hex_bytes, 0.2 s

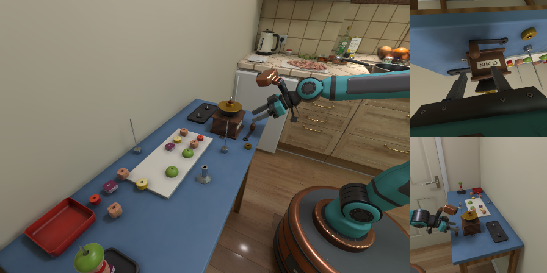R 229 395 705, -77 61 17, -21 0 -98, 55. Camera 475, 2 59 81, 100 -3 0

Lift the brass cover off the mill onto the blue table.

5F484874E8F782A8C1778
